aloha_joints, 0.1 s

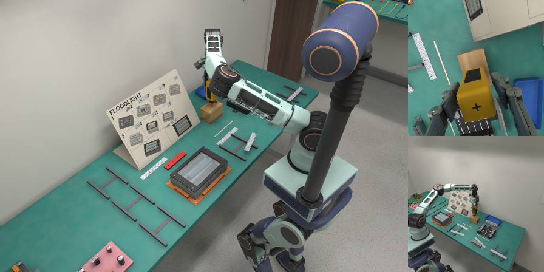R joints -32 70 -81 74 69 87 40, 629 -45 173, 0 0 -100, 98 18 0, 60. Torso joints 369. Base. Camera -361 816 1112, 56 -46 -69, -64 -77 -1
[-0.559, 1.229, -1.406, 1.284, 1.197, 1.513, 0.704, 0.44, 0.369, 0.000, 0.000, 0.000]

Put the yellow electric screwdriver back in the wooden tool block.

[-0.558, 1.226, -1.407, 1.282, 1.194, 1.517, 0.705, 0.44, 0.369, 0.000, 0.000, 0.000]
